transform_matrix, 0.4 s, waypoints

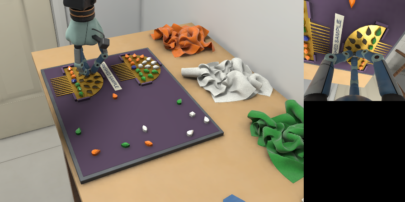R 453 336 848, 0 -1 -100, -97 25 0, 9, tips 0 -13 147, 12 6 146, -10 6 147. Base. Camera 278 -388 1335, 36 69 -63, 90 -43 3
matrix: -0.251 -0.968 -0.001 0.453 -0.968 0.251 -0.005 0.336 0.006 0.000 -1.000 0.848; gripper: 0.009; thumb: 0.000 -0.013 0.147; index: 0.012 0.006 0.146; middle: -0.010 0.006 0.147
base: 0.000 0.000 0.000

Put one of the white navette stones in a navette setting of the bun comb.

matrix: -0.244 -0.970 -0.002 0.448 -0.970 0.244 0.000 0.341 0.001 0.002 -1.000 0.843; gripper: 0.000; thumb: 0.000 -0.012 0.146; index: 0.009 0.005 0.145; middle: -0.007 0.004 0.145
